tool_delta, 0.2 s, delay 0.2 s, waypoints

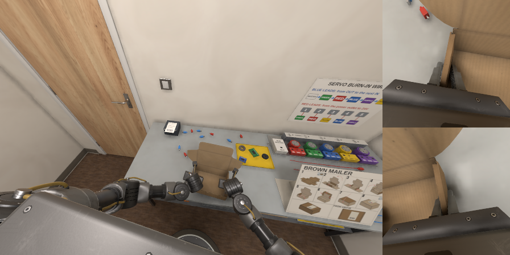R 219 814 306, 12 91 41, 97 -1 -26, 8. L 8 816 364, -3 84 55, 95 20 -26, 22. Base. Camera 1641, 0 71 70, 100 0 0

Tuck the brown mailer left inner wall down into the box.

R501501501501500499492 L494499513502503499498 B500500501
